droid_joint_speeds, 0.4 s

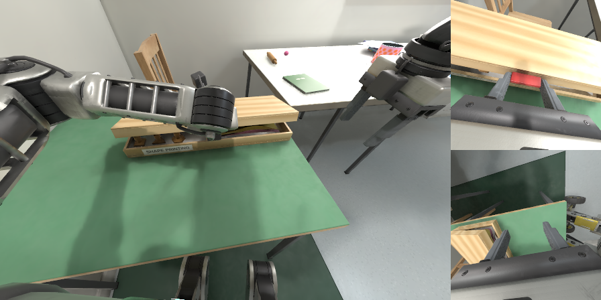R joints 125 63 -107 113 -71 91 -54, 396 -264 182, 8 7 -99, -97 -22 -9, 69. L joints 91 24 -93 119 -135 100 104, 471 71 109, 70 16 -70, 22 -98 0, 60. Torso joints 233. Base. Head 4 47. Camera 120 6 385, 68 5 -73, 7 -100 0

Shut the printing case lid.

[0.00, 0.00, 0.00, 0.00, 0.00, 0.00, 0.00, 0.38, -0.07, -0.01, -0.06, 0.02, -0.09, -0.01, 0.06, 0.53, 0.000, 0.000, 0.000, 0.000, 0.00, 0.00]
